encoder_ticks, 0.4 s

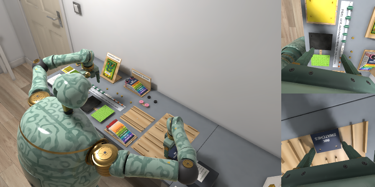R joints 107 64 -104 111 -122 95 -71, 481 -320 21, -1 -1 -100, -100 0 1, 88. L joints 108 64 -78 116 144 -129 0, 463 306 161, 1 0 -100, 99 -16 1, 88. Torso joints 212. Base. Camera -183 -674 1096, 56 49 -67, 66 -75 0
3264,2771,862,3315,663,3126,1243,88,3273,2779,1156,3366,3682,585,2044,88,212,0,0,2048

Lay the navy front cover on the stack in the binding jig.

3264,2769,862,3314,663,3126,1244,75,3273,2779,1156,3366,3682,585,2044,88,212,0,0,2048
